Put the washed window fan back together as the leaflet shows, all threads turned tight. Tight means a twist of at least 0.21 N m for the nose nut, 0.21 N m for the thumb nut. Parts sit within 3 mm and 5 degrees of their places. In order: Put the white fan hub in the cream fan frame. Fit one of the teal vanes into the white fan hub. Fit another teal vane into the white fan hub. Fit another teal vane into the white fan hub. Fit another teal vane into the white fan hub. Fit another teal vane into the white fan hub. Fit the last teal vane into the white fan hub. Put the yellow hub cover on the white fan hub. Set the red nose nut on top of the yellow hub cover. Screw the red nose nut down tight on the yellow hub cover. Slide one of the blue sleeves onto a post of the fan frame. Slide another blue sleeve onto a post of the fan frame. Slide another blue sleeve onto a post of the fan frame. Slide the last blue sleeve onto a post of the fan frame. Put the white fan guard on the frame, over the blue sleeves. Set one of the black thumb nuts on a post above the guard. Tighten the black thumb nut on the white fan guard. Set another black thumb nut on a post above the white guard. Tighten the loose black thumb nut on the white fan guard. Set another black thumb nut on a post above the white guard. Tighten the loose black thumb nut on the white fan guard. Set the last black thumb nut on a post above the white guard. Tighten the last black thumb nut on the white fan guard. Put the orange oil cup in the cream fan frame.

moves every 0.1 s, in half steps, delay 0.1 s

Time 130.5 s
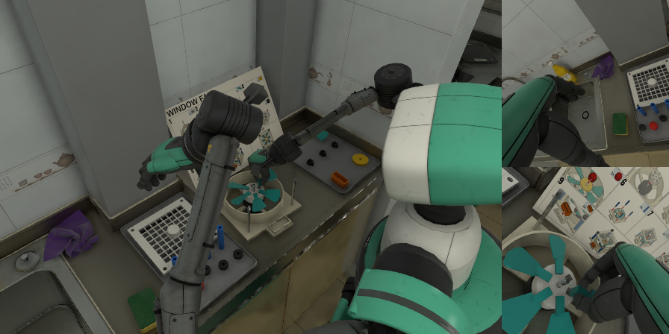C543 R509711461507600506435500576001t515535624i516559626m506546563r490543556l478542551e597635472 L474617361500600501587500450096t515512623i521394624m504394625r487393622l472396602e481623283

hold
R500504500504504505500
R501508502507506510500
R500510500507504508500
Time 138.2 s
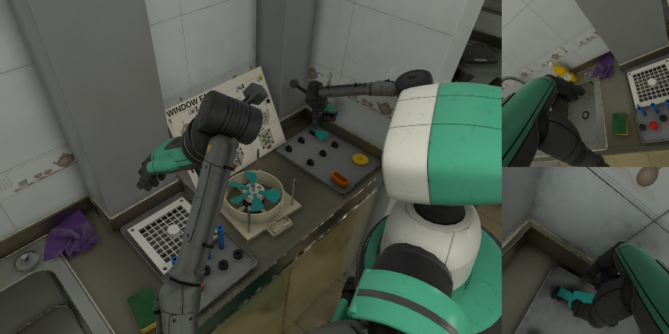C543 R568719544494600506574500568013t515527624i515566626m507544574r490540566l478539560e613640472 L474617361500600501587500450096t515512623i521394624m504394625r487393622l472396602e481623283

R492510507
R483522513
R485532513
R490534507
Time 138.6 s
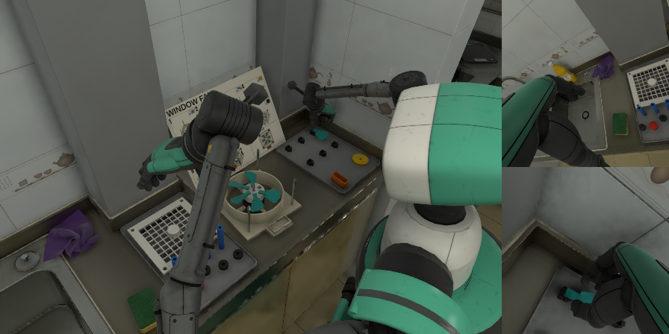C543 R566722546494600506574500568013t515527624i515566626m507544574r490540566l478539560e609641472 L474617361500600501587500450096t515512623i521394624m504394625r487393622l472396602e481623283

R497530503
R500520500
R501510498
hold
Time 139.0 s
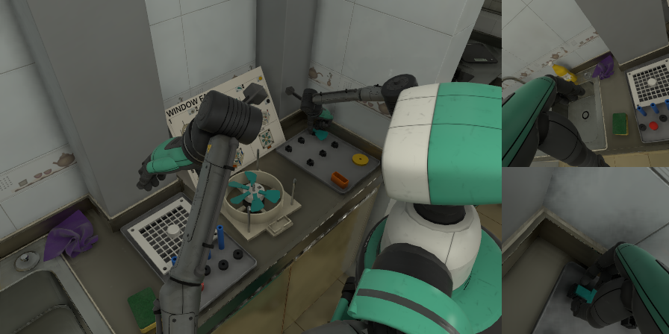C543 R565728546494600506574500568013t515527624i515566626m507544574r490540566l478539560e605644472 L474618361500600501587500450096t515512623i521394624m504394625r487393622l472396602e481623283

hold
Rt500503500i500496500
Rt500505500i501494500
Rt500505500i501494500
Rt500504500i500498500
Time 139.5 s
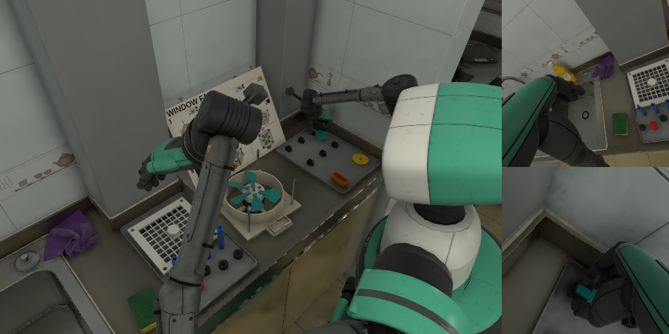C543 R565728546494600506574500568008t515530624i515563626m507544574r490540566l478539560e605644472 L474618361500600501587500450096t515512623i521394624m504394625r487393622l472396602e481623283

Rt500504500
Rt500503499i500494498m500500499
Rt501506498i502489497m500500497r500500498l500500498
Rt501507498i502488497r500500497l501500497
Rt501508497m500500497r500500497
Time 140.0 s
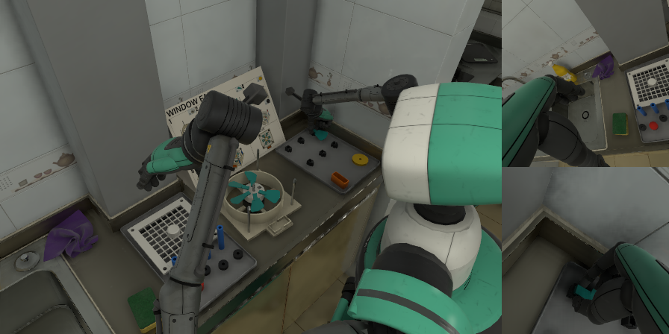C543 R565728546494600506574500568004t515532624i516560626m507544572r490540564l479539558e605643472 L474618361500600501587500450096t515512623i521394624m504394625r487393622l472396602e481623283

R500500500t500509497i501491497m500500497r500500497l501501497
Rm500500497r500500497
Rm500500497r500500497l500500498
Rt501507498i501494498m500500497r500500497l500500498
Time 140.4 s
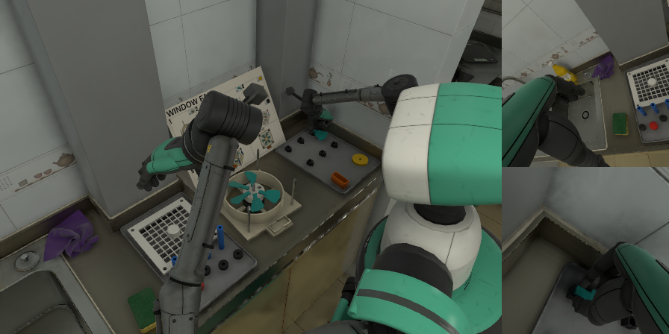C543 R565727546494600506574500568004t515532624i516559625m507544569r490540561l479540555e605643472 L474618361500600501587500450096t515512623i521394624m504394625r487393622l472396602e481623283

R500496500
R500476500i501493498m500500497r500501499l500501498
R498456499500496500500
R489456484500486500500t500506498r499502499
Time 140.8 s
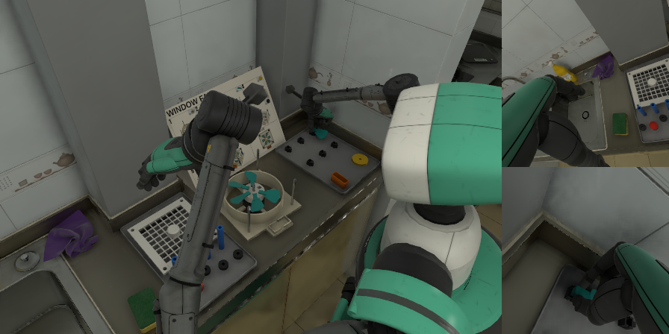C543 R565723546494600506573500568002t515534623i516558625m507544565r490541558l479541553e607642472 L474618361500600501587500450096t515512623i521394624m504394625r487393622l472396602e481623283

R477464465499476498500t500507498i501493498l500501499
R463468440499470498500m500501499r500501498
R452468423498470499500m500501498r500501498l500501499
R453472426498470499500
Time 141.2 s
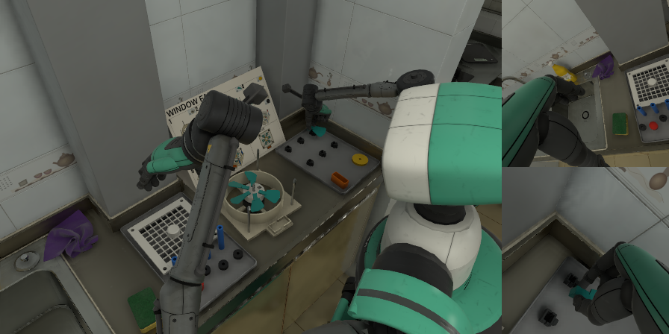C543 R559717537494600505560500580002t515534623i516558625m507545564r490542557l478542552e614640472 L474618361500600501587500450096t515512623i521394624m504394625r487393622l472396602e481623283

R461476439498470499500
R464478442499470498500e518490497
R463480438499468498500e514490498
R460480437498468501500e512490498
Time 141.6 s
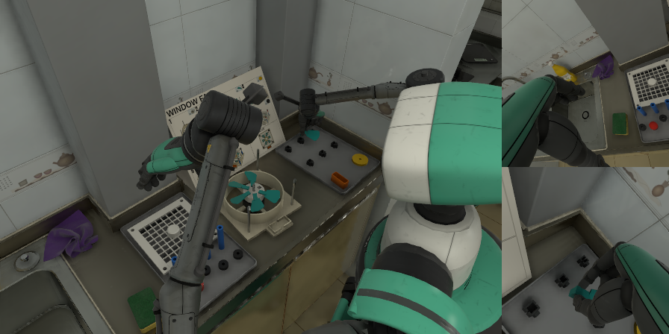C543 R549711522495600503538499592002t515534623i516558625m507545563r490543556l478542551e619637471 L474617361500600501587500450096t515512623i521394624m504394625r487393622l472396602e481623283

R460482437498470499500e506498498
R458482435499470498500e502498499
R460486435499470498500
R459488433498470499500
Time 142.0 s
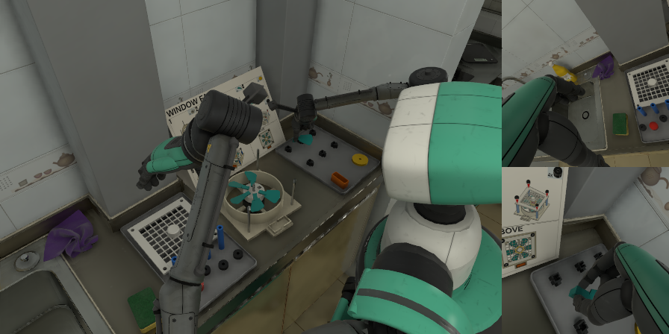C543 R540708508495600501517500599002t515534623i516558625m507545563r490543556l478542551e620637471 L474618361500600501587500450096t515512623i521394624m504394625r487393622l472396602e481623283

R458488435498470499500
R461490439499468498500
R462492443500468500500
R462494436500470500500
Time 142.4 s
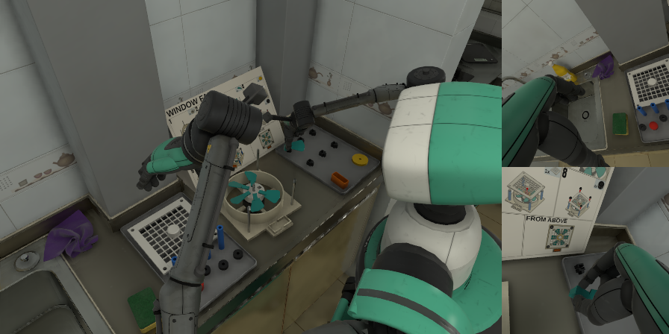C543 R531706495497600500494500600002t515534623i516558625m507545563r490543556l478542551e618636471 L474618361500600501587500450096t515512623i521394624m504394625r487393622l472396602e481623283

R458494431499470498500e472488504
R455494428499470498500e466490504
R454494430500470500500e468494503
R456496430500470500500e470498503
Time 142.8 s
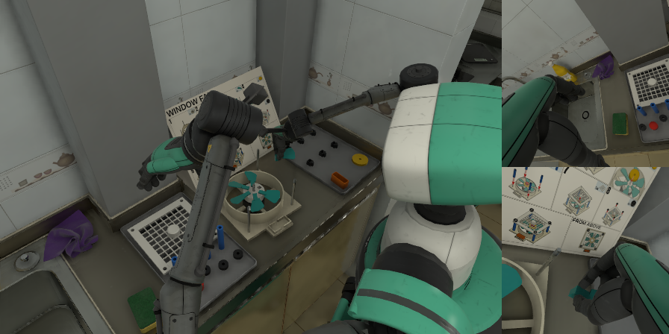C543 R522705480498600499472500596002t515534623i516558625m507545563r490543556l478542551e612635472 L474618361500600501587500450096t515512623i521394624m504394625r487393622l472396602e481623283

R458494431499468498500e465494502
R455496428499468498500e456492501
R455500428500470500500e454494499
R465510446500470500500
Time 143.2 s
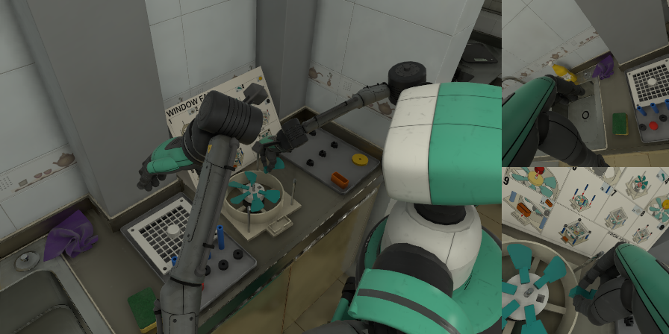C543 R512704465499600499451500587002t515534623i516558625m507545563r490543556l478542551e603634472 L474617361500600501587500450096t515512623i521394624m504394625r487393622l472396602e481623283

R479524466499472498500
R493532485500482500500
R499532496
R501520502
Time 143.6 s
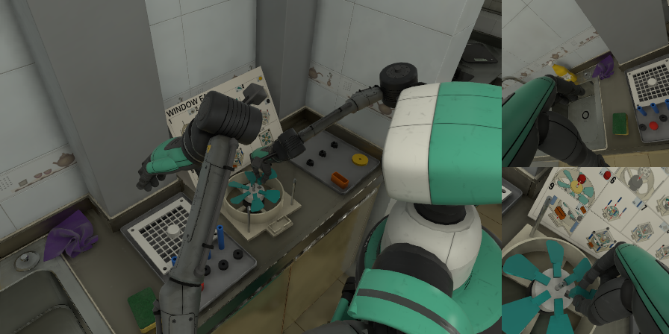C543 R509709461500600500439500580002t515534623i516558625m507545563r490543556l478542551e600635472 L474618361500600501587500450096t515512623i521394624m504394625r487393622l472396602e481623283

hold
hold
Rt502507499l500500499
hold
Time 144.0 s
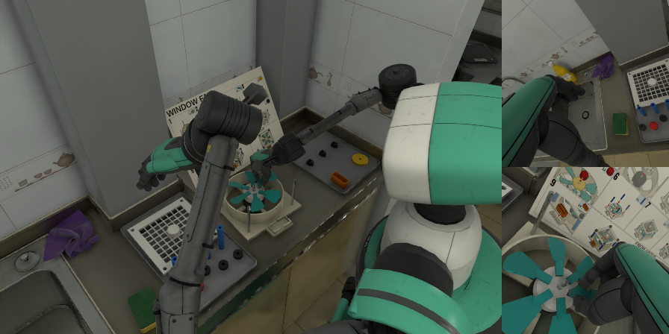C543 R509711461500600500440500580002t515534624i516557625m507545563r490543556l478542551e600636472 L474618361500600501587500450096t515512623i521394624m504394625r487393622l472396602e481623283

hold
R501504502506504505500
R502508501511508509500
R502510501509506508500
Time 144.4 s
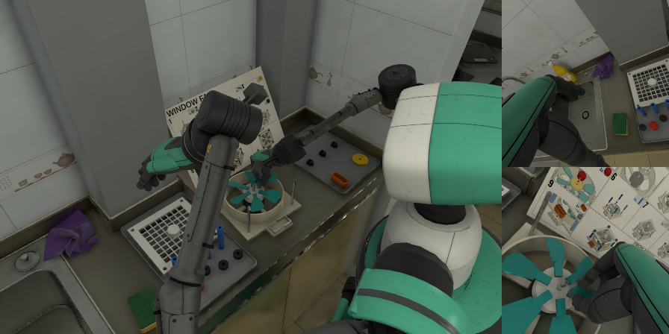C543 R509712461498600502441497581002t516534624i516558625m507545563r490543556l478542551e600636472 L474618361500600501587500450096t515512623i521394624m504394625r487393622l472396602e481623283

R500510500
R500514500
R500514500
R502510499
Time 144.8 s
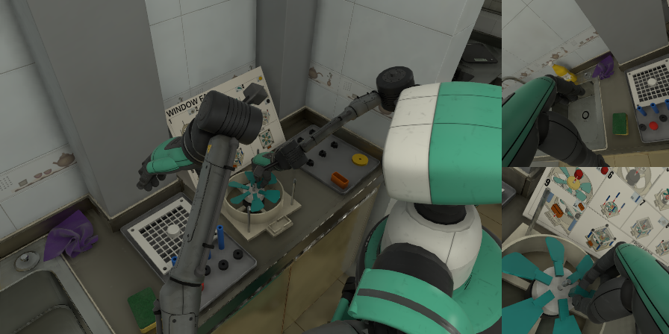C543 R509715461495600505443493582002t516534624i516558625m507545563r490543556l478542551e599638472 L474618361500600501587500450096t515512623i521394624m504394625r487393622l472396602e481623283

hold
hold
hold
R500500500
R500502500t500505498i501495498
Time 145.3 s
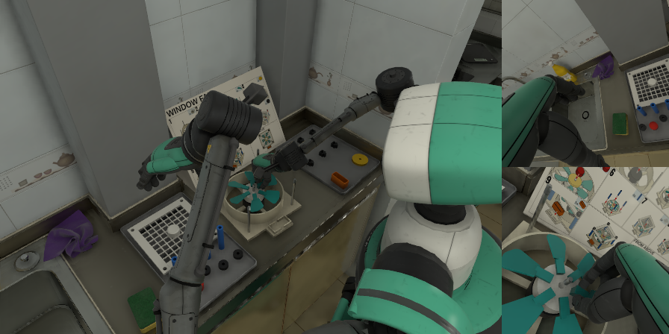C543 R509715461495600505443493582002t516534624i516558625m507545563r490543556l478542551e599638472 L474618361500600501587500450096t515512623i521394624m504394625r487393622l472396602e481623283

Rt500502499i500498499
Rt500499500i500501500
Rt500499500i500501500
Rt500498500i500502500
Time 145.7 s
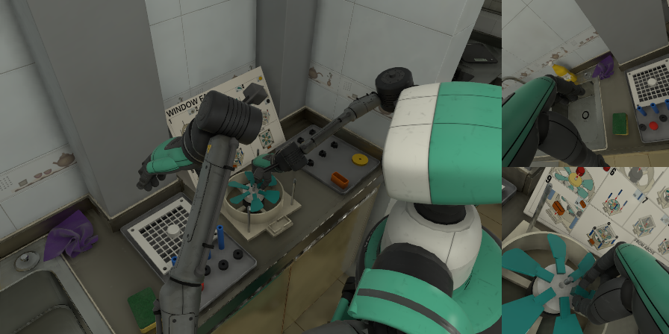C543 R509716461495600505443493582004t516533624i516559625m507545563r490543556l478542551e599638472 L474618361500600501587500450096t515512623i521394624m504394625r487393622l472396602e481623283

Rt500498500i499502500
Rt500497500i499504500
Ri499504500m500500502r500498502l500499501
Rm500498507r500498506l501498505
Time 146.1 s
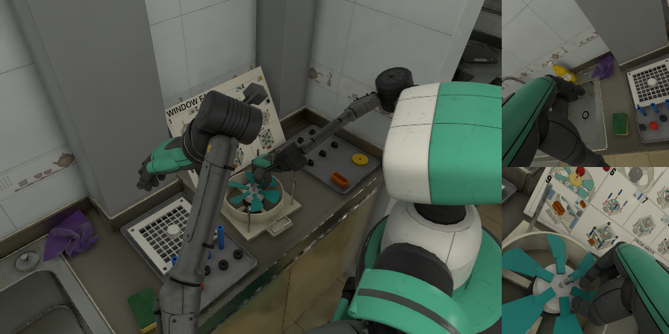C543 R509716461495600505443493582008t516530624i515562625m507545563r490543556l478542551e599638472 L474618361500600501587500450096t515512623i521394624m504394625r487393622l472396602e481623283

Ri500502500m500499505r500500505l501498504
Rm500498505r500499503l501498506
Rt499500500m499499504r500500502
Rr500500502l500500504
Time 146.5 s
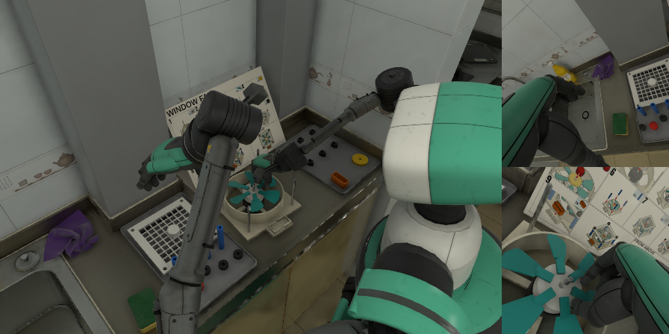C543 R509716461495600505443493582009t516529624i515565625m507543569r490541561l479539557e599638472 L474618361500600501587500450096t515512623i521394624m504394625r487393622l472396602e481623283

Rr500500502l500500502
Rm500501502r500500502
R500496500r500500502
R500482500r500500502
R500464500m500501501
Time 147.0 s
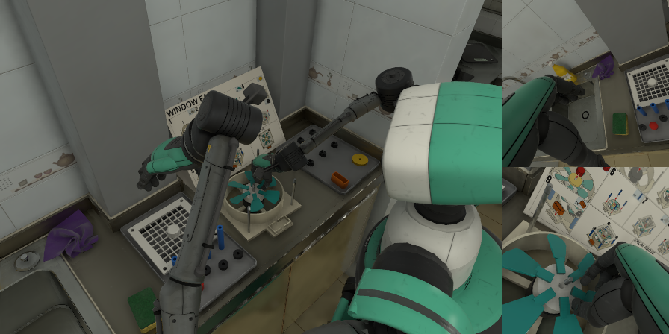C543 R509715461495600505443493582010t515529624i515565625m506543573r490541565l478539559e599638472 L474618361500600501587500450096t515512623i521394624m504394625r487393622l472396602e481623283

R500444500r500499501e508478500
R500434500m500500501
R500456500
R500484500
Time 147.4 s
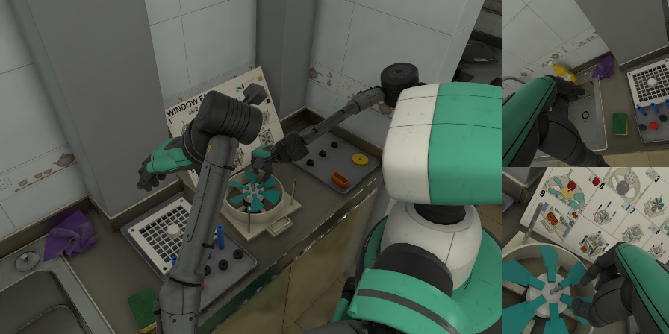C543 R509703461495600505443493582010t515529624i515565625m506543574r490540566l478539559e602634472 L474618361500600501587500450096t515512623i521394624m504394625r487393622l472396602e481623283

hold
hold
Rt500498501i500502501m500500501
Rt500490502i500511502m499501509
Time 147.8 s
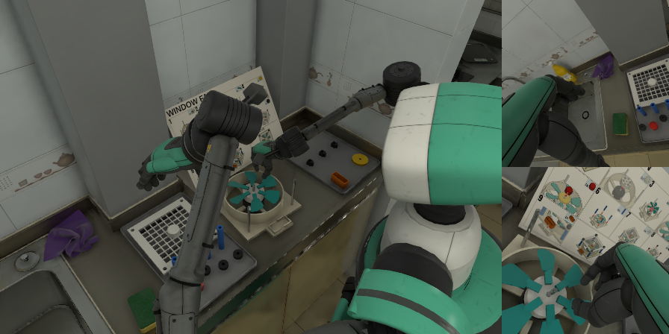C543 R509703461495600505443493582010t515529624i515565625m506543574r490540566l478539559e602634472 L474618361500600501587500450096t515512623i521394624m504394625r487393622l472396602e481623283

Rt500476502i502525502m498514534
Rt500467500i505532500m499536547
Rt500469497i506527497m499557538
Ri506516497m502544517
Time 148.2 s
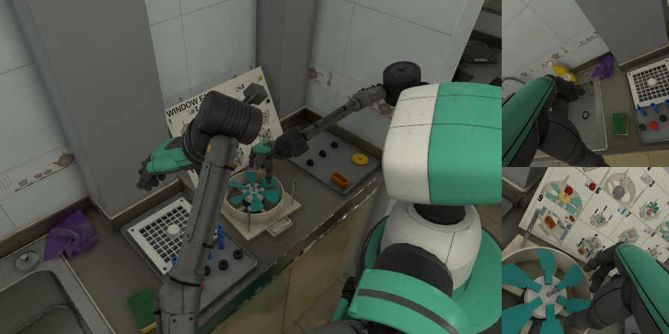C543 R509703461495600505443493582076t515496625i520598626m505577623r490540566l478539559e602634472 L474618361500600501587500450096t515512623i521394624m504394625r487393622l472396602e481623283

Ri504507498m502529502
hold
hold
R532482517500502500500t500505501i500495500m500492500
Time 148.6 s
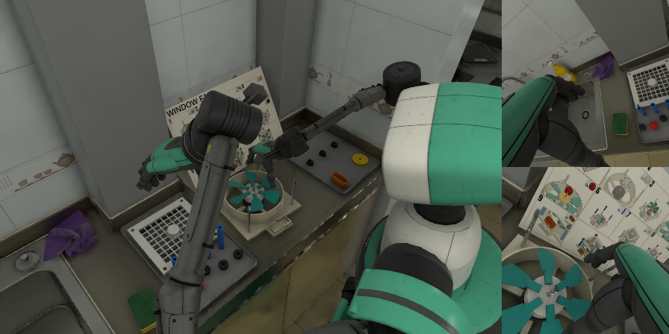C543 R509703461495600505443493582096t515488623i523603625m506605625r490540566l478539559e602634472 L474618361500600501587500450096t515512623i521394624m504394625r487393622l472396602e481623283

R564468533499504498500t500511501i500491500m500488500
R581462540499506498500t500514501i500492499m500488500
R581468540499506498500t500511500i501495498m500495500
R574486538t500505500i501500499m500495500
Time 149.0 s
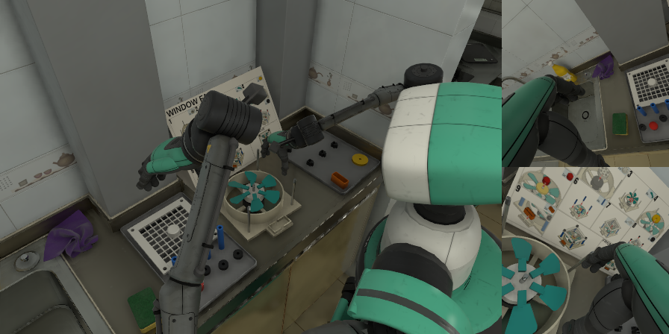C543 R525696469496600504446494584075t515502624i523592625m506593625r490540566l478539559e621635470 L474617361500600501587500450096t515512623i521394624m504394625r487393622l472396602e481623283

R567504534499504498500i500499500m500499500
R574516538499506498500t500506500i500496500m500496500r500500499
R584522544498506499500t500501500i500497500m500498500r500501500
R589522544498506499500t500504500m500498500e588526446
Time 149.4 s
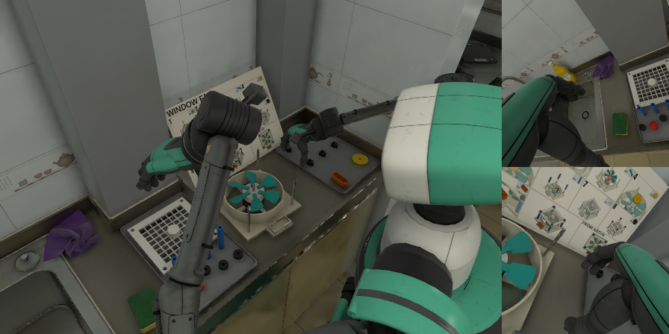C543 R541699477497600503449496586067t515506624i524589625m506589625r490540566l478539559e640639463 L473618361500600501587500450096t515512623i521394624m504394625r487393622l472396602e481623283

R584520544499506498500t500498500r500500501
R582520542
R584522544499506498500
R584520542
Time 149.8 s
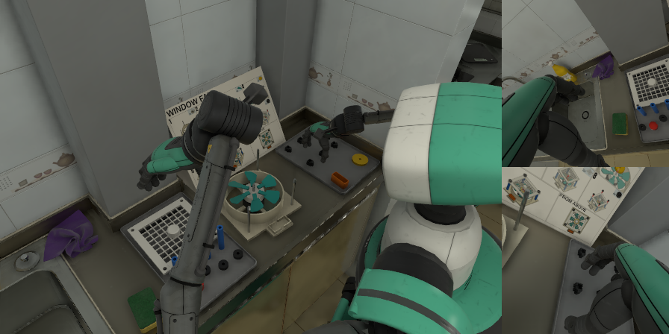C543 R559704486498600503452497588069t515505624i524589625m506589625r490540566l478539559e656643451 L474618361500600501587500450096t515512623i521394624m504394625r487393622l472396602e481623283

R579520541499506498500e550512445
R577520540498506499500
R575522540498506501500
R577524540500506500500
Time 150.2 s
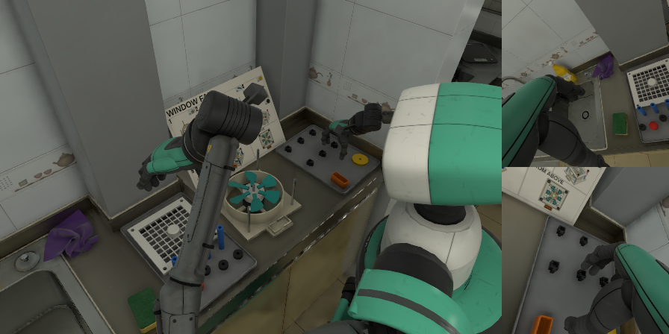C543 R576708494498600501455498590069t515505624i524589625m506589625r490540566l478539559e666644439 L474617361500600501587500450096t515512623i521394624m504394625r487393622l472396602e481623283

R579526541499506498500
R579528541e521498465
R577530540499504498500e516502470
R577532540499506498500
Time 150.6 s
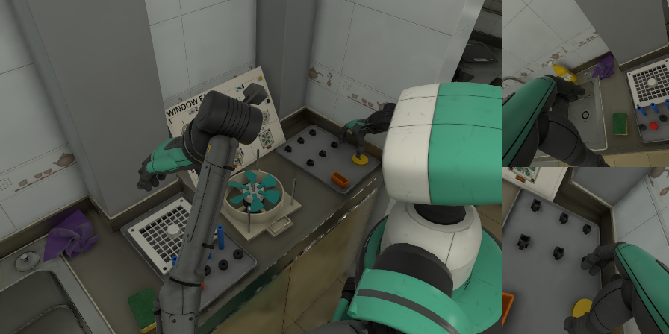C543 R593715503499600501458499591069t515505624i524589625m506589625r490540566l478539559e670644432 L474617361500600501587500450096t515512623i521394624m504394625r487393622l472396602e481623283

R572534537498506499500
R544532522
R515526508
R500514500
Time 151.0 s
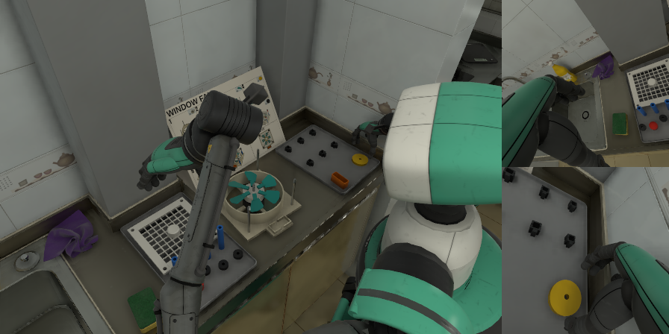C543 R603721507500600499461501592069t515505624i524589625m506589625r490540566l478539559e671643431 L474618361500600501587500450096t515512623i521394624m504394625r487393622l472396602e481623283

hold
R499500498
hold
R500504500
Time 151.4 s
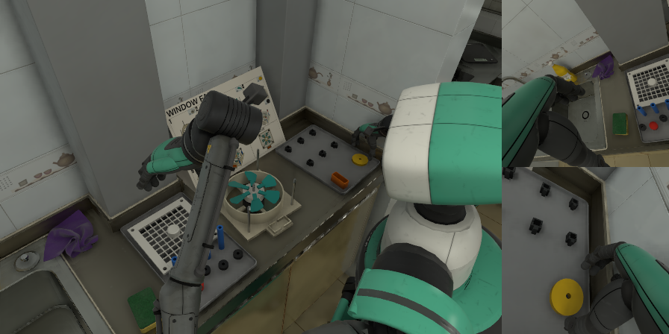C543 R603722507500600499461501592069t515505624i524589625m506589625r490540566l478539559e671643431 L474618361500600501587500450096t515512623i521394624m504394625r487393622l472396602e481623283

R499526498
R498546499e494520508
R499546498
R500534500
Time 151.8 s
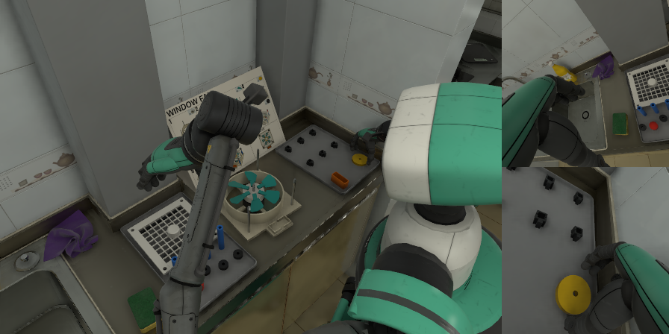C543 R603730507500600499461501592069t515505624i524589625m506589625r490540566l478539559e669646432 L474618361500600501587500450096t515512623i521394624m504394625r487393622l472396602e481623283

R500516500
hold
R501502498m500501500
Rt500503500i500497500m500497500
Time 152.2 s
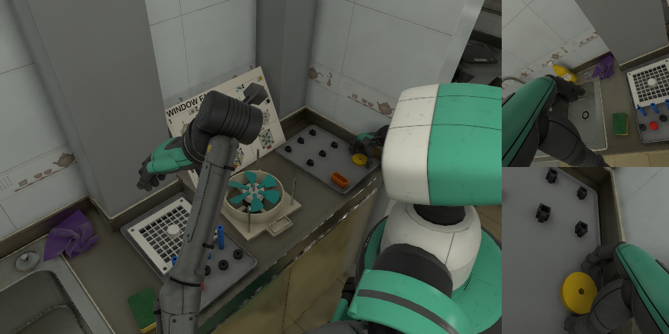C543 R603732507500600500461500592069t515505624i524589625m506589625r490540566l478539559e669646433 L474617361500600501587500450096t515512623i521394624m504394625r487393622l472396602e481623283

Rt500505500i500494500m500495500
Rt500505500
Rt500505500i500495500m500495500
Rt500505500i500495500m500495500
Ri500495500m500495500
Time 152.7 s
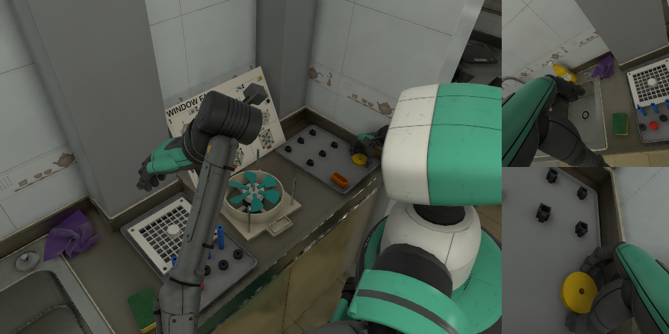C543 R603732507500600500461500592059t515509624i524582625m506584625r490540566l478539559e669646433 L474618361500600501587500450096t515512623i521394624m504394625r487393622l472396602e481623283

Rt500504500i500495500m500495500
Rt500505500i500495500m500495500
Rt501500500i499500500m500496500
Rt500501500i500499500m500500501
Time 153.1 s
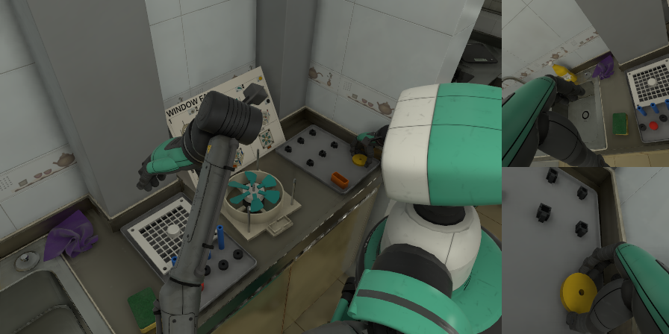C543 R603732507500600500461500592053t515511624i524579625m506580625r490540566l478539559e669646433 L474618361500600501587500450096t515512623i521394624m504394625r487393622l472396602e481623283

Rt501507500i500497500m500498500r500500499
Rt500513499i500494499m500496499r500500497l501501498
Rt501516498i499493499m500494499
Ri499493499r500500497l501501497
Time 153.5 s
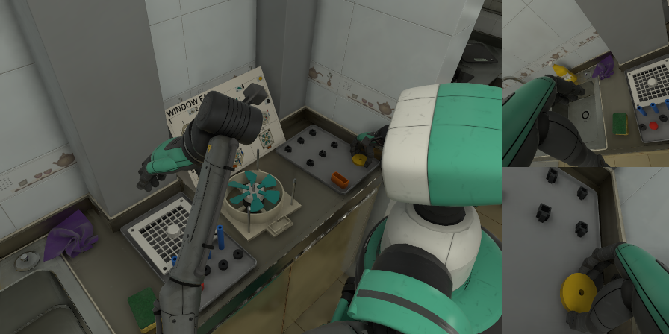C543 R603732507500600500461500592051t515512624i524578625m506579625r490540565l479539558e669646433 L474618361500600501587500450096t515512623i521394624m504394625r487393622l472396602e481623283

Rt501516498i499492499m500493499r500500497
Rr500500497l500500498
Rr500500497l500500498
R500498500
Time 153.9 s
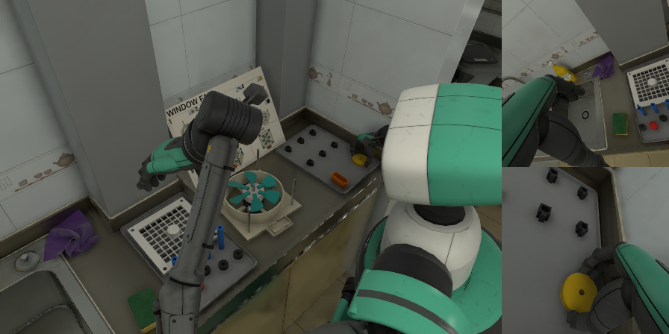C543 R603732507500600500461500592050t515513624i524578625m506579625r490540561l479540555e669646433 L474618361500600501587500450096t515512623i521394624m504394625r487393622l472396602e481623283

R500486500r500500497l500501498
R498470499
R480460489
R458456477r500501498l500501498
